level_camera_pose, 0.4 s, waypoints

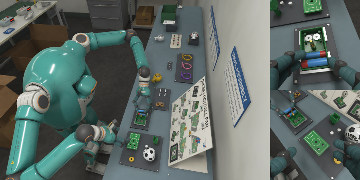R -110 784 455, 51 77 39, 60 1 -80, 68, tips 0 -43 146, 12 42 146, -12 42 146. L -7 887 688, -11 78 -61, -92 16 36, 44, tips 0 33 146, 12 -24 145, -12 -34 147. Base. Camera 936, -4 72 70, 100 6 0
R473696364551577539560501420068t500500500i500500500m500500500 L498722422489578439408516536044t500500500i500500500m500500500 B500500500

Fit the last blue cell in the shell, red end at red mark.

L498722422489578439408516536054t500504500i500489502m500498500
